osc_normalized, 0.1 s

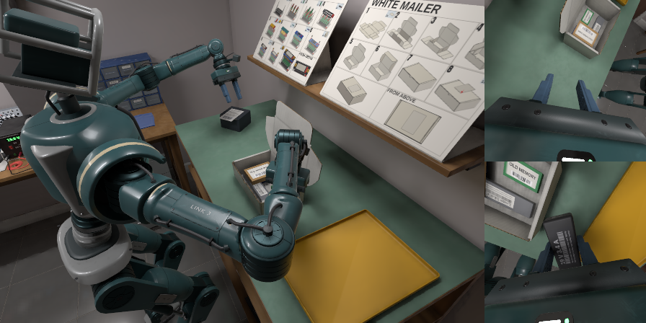R 409 -339 123, 0 1 -100, 41 -91 -1, 43. L 598 136 239, -7 -53 -84, -100 -1 9, 45. Base. Camera -11 -713 703, 47 64 -61, 77 -63 -8

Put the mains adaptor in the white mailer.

[0.026, 0.074, 0.000, -0.004, 0.001, 0.103, 0.38, 0.000, 0.000, 0.000, 0.000, 0.000, 0.000, 0.18, 0.000, 0.000, 0.000]
